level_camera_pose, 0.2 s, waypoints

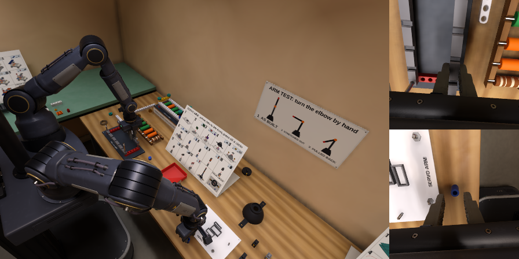R 62 875 357, 0 100 0, -74 0 -67, 30. L -277 857 890, 0 100 0, 74 0 67, 14. Base. Camera 930, 6 65 75, 100 -10 0
R515719339500600500426500433030 L431714473500600500574500567014 B500500500

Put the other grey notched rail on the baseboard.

L431720473500600500574500567000
